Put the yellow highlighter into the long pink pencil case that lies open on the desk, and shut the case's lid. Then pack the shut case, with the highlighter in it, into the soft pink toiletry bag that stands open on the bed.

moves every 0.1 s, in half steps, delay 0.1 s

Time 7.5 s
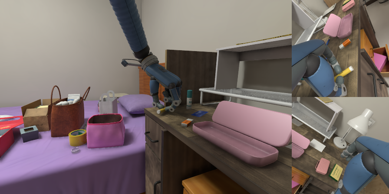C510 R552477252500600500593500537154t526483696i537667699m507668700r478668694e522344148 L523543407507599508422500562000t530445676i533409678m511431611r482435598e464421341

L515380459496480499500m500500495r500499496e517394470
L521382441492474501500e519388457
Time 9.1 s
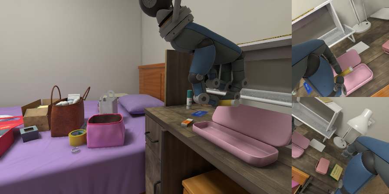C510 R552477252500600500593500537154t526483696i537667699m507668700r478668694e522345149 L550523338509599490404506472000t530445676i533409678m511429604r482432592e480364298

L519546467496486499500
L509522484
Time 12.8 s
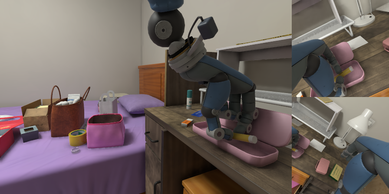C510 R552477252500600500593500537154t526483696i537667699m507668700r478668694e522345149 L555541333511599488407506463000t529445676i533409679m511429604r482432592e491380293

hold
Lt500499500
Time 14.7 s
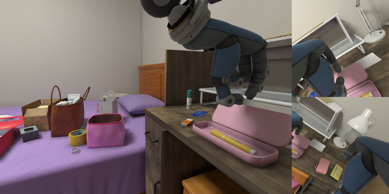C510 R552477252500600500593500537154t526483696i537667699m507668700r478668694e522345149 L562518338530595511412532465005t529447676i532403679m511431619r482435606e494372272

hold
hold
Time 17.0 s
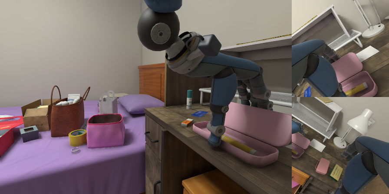C510 R552477252500600500593500537154t526483696i537667699m507668700r478668694e522345149 L562532338532594512413534466154t527518696i537334699m507332700r478331693e500386274

L491498496501500498500t500496502i500504501m500504500r500505500
L483498492502500497500t500488502i500512501m500512500r500513500
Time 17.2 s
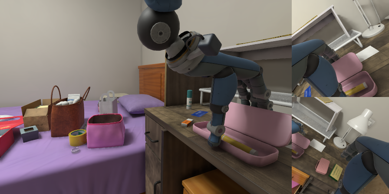C510 R552477252500600500593500537154t526483696i537667699m507668700r478668694e522345149 L562532338532594513413534466154t527518696i537334699m507332700r478331693e500386274

L480498490504500495500
L483498490502500494500t500503499i500496498m500511499r500512500
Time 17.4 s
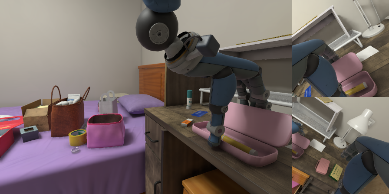C510 R552477252500600500593500537154t526483696i537667699m507668700r478668694e522345149 L561532338533594513413535466151t527515697i537339700m507337700r478337693e501387273

L486498492503500492500i500491499m500511500r500513500
L486498492503500490500m500512500r500513500e503520520
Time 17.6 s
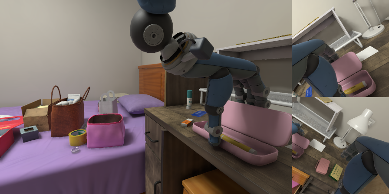C510 R552477252500600500593500537154t526483696i537667699m507668700r478668694e522345149 L560532337535593514414537466141t527510698i537343700m507345700r478345693e501387273

L484496491504500488500m500512500r500499500e498516529
L483494492505500486500t500489503i500506502m500499500r500495500e497516538
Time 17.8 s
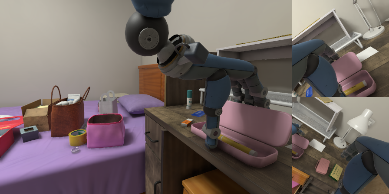C510 R552477252500600500593500537154t526483696i537667699m507668700r478668694e522345149 L559532337537592515415540466148t527517696i537334699m507352700r478354693e501388274

L484494491505500486500t500478505i499512503m500499500r500496500e499520532
L485494494505500486500t500468505i499517503m500502500r500504500
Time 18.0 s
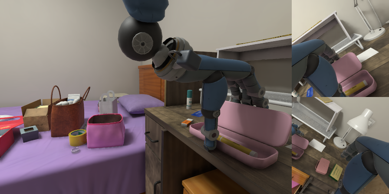C510 R552477252500600500593500537154t526483696i537667699m507668700r478668694e522345149 L558531336541590517417544467145t526517696i537336699m507357700r478350694e501389276

L488498493505500486500t500472503i499515502m500506500
L488500493504502488500t501481502i500512502r500502500
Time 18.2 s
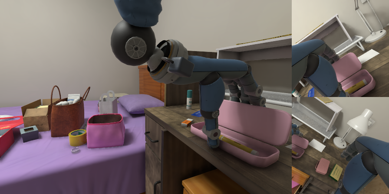C510 R552477252500600500593500537154t526483696i537667699m507668700r478668694e522344149 L557530336545587518419549468125t526501700i537344701m507355700r478351693e501390278

L488502493504502488500t501493500i500508501m500504500r500502500
L488496493505500486500t500496499i500503500r500504500
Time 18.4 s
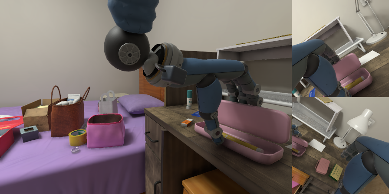C510 R552477252500600500593500537154t526483696i537667699m507668700r478668694e522345149 L556530336548585520421552469102t527484702i536354703m507359700r478354694e501393279

L484494491505500486500t500496498i500502499m500503499
L486494492505500486500t500494499i500503499m500504500r500504500
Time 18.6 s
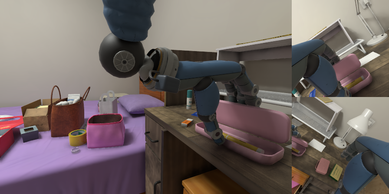C510 R553477252500600500593500537154t526483696i537667699m507668700r478668694e522345149 L555530336552583521423556470097t527482701i536357703m507361700r478355693e502395280

Lt500492499i500506499m500506500r500504500
L495498496t500490498i500509499m500507500r500504500
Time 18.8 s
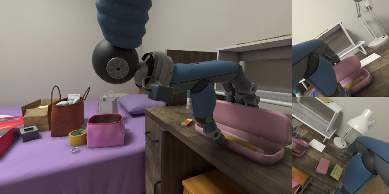C510 R552477252500600500593500537154t526483696i537667699m507668700r478668694e522344149 L554530335555580523425560471092t527478700i536358702m507363699r478358693e502398281

Lt500490497i500509498m500505499r500504500
Lt499516498i501499498m500495500r500501500
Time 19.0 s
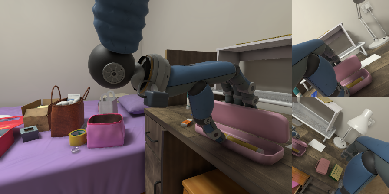C510 R552477252500600500593500537154t526483696i537667699m507668700r478668694e522344149 L554530335557579523426561471085t527475700i536362702m507366699r478360693e502399282

Lt499520499
Lt499517500
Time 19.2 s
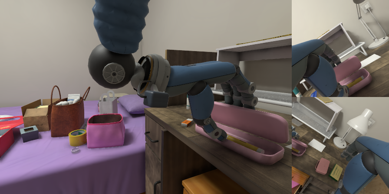C510 R552477252500600500593500537154t526483696i537667699m507668700r478668694e522344149 L554530335557579523426561471074t527468698i536368701m507369699r478362693e502399282

hold
L495496496500498503500t500505500i500496500m500496500r500496500
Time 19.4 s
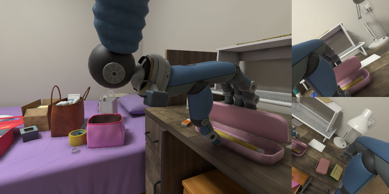C510 R552477252500600500593500537154t526483696i537667699m507668700r478668694e522345149 L554530335557579523426561471099t526487698i537363700m507363699r478362693e502399282

L486494489495492514500m500496500
L473490482488488526500
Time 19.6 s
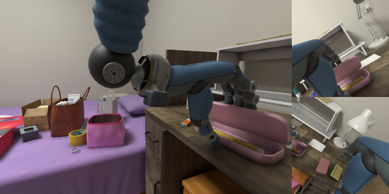C510 R552477252500600500593500537154t526483696i537667699m507668700r478668694e522345149 L553530335556579523426561471101t526489698i537362700m507362699r478361693e502399282

L464486478485490534500
L461486479483494537500m500499500
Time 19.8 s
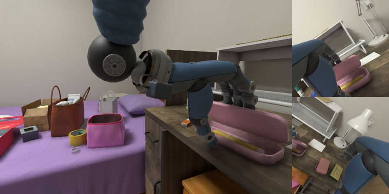C510 R552477252500600500593500537154t526483696i537667699m507668700r478668694e522345149 L552530334553582523425557468106t526491698i537359700m507359699r478358693e502394279

L464490481481498538500
L469494485481500538500
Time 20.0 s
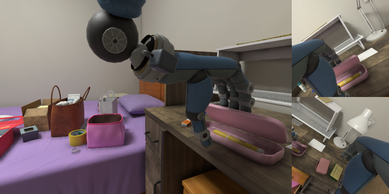C510 R552477252500600500593500537154t526483696i537667699m507668700r478668694e522344149 L547530332540590519419544462107t526492698i537359700m507359699r478358693e500385276

L475498486483500540500
L478502489483500540500
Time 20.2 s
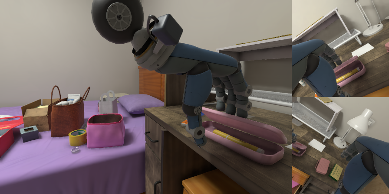C510 R552477252500600500593500537154t526483696i537667699m507668700r478668694e522345149 L544530330529595513414532459108t526492698i537359700m507358699r478358693e497378275

L487502490484500538500
L491506496483500537500
